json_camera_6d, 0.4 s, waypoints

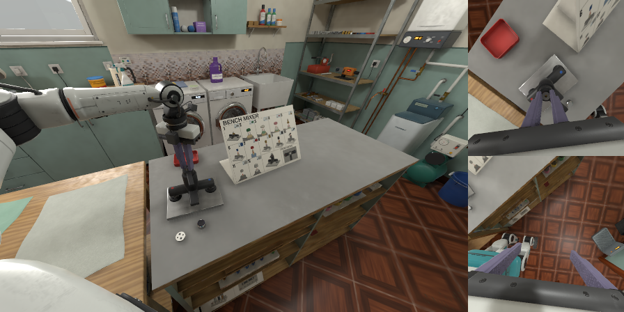R 391 106 72, 0 79 62, 92 23 -30, 128. L -175 36 584, 0 79 61, 95 18 -23, 21. Base. Head 22 38. Camera 559, 0 -79 -61
{"right": {"position": [0.391, 0.106, 0.072], "rotation": [0.381, -0.569, 0.729, 0.925, 0.234, -0.300], "gripper": 0.128}, "left": {"position": [-0.175, 0.036, 0.584], "rotation": [0.297, -0.586, 0.754, 0.955, 0.181, -0.235], "gripper": 0.021}, "base": [0.000, 0.000, 0.000], "head": [0.389, 0.662]}

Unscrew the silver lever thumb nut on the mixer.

{"right": {"position": [0.391, 0.106, 0.072], "rotation": [0.381, -0.569, 0.729, 0.925, 0.234, -0.300], "gripper": 0.128}, "left": {"position": [-0.175, 0.035, 0.584], "rotation": [-0.306, -0.584, 0.752, 0.952, -0.189, 0.241], "gripper": 0.000}, "base": [0.000, 0.000, 0.000], "head": [0.387, 0.662]}
